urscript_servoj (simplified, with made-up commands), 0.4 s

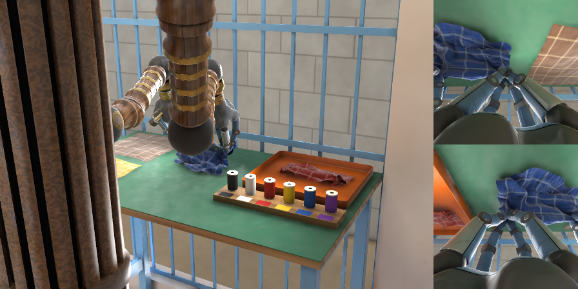R joints -37 21 11 83 -12 -87 -20, 702 59 58, 31 0 -95, 66 72 22, 2, tips 0 -9 179, 13 2 181, 0 13 181, -10 0 181. L joints -54 21 68 98 -14 -87 -62, 700 237 58, 32 0 -95, -68 70 -23, 0, tips 0 7 182, 10 0 184, -1 -11 184, -10 -1 182. Torso joints 515. Base. Camera -643 -751 618, 80 50 -33, 52 -85 -2
right: servoj([-0.6535, 0.3680, 0.1899, 1.4520, -0.2101, -1.5246, -0.3538])
right: rq_move(252)
right: set_thumb([0.000, -0.009, 0.179])
right: set_index([0.013, 0.002, 0.181])
right: set_middle([0.000, 0.013, 0.181])
right: set_ring([-0.010, 0.000, 0.181])
left: servoj([-0.9418, 0.3606, 1.1875, 1.7061, -0.2424, -1.5189, -1.0805])
left: rq_move(255)
left: set_thumb([0.000, 0.007, 0.182])
left: set_index([0.010, 0.000, 0.184])
left: set_middle([-0.001, -0.011, 0.184])
left: set_ring([-0.010, -0.001, 0.182])
set_torso([0.515])
set_base([0.000, 0.000, 0.0000])

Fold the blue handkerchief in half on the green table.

right: servoj([-0.6135, 0.4546, 0.2027, 1.2967, -0.1877, -1.4996, -0.3876])
right: rq_move(255)
right: set_thumb([0.000, 0.018, 0.161])
right: set_index([-0.028, 0.000, 0.150])
right: set_middle([0.000, -0.027, 0.151])
right: set_ring([0.028, 0.000, 0.150])
left: servoj([-0.8116, 0.4624, 1.1257, 1.5592, -0.3335, -1.5005, -1.1158])
left: set_thumb([0.000, -0.026, 0.161])
left: set_index([-0.039, 0.000, 0.150])
left: set_middle([0.000, 0.036, 0.150])
left: set_ring([0.032, 0.000, 0.149])
set_base([0.000, 0.000, 0.0001])
